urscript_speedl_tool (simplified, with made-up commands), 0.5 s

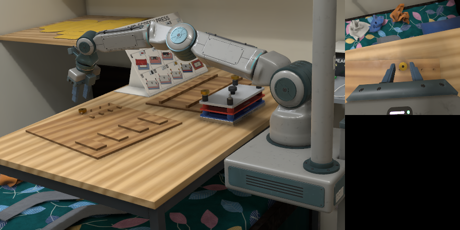R -373 550 1862, -30 91 28, 66 -1 75, 39. Base. Camera 1461, -2 33 94, 100 7 0

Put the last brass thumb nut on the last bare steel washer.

speedl(in_tool([-0.034, -0.002, 0.069, 0.00, 0.00, 0.00]), a=5)
rq_move(165)
set_base([0.000, 0.000, 0.000])
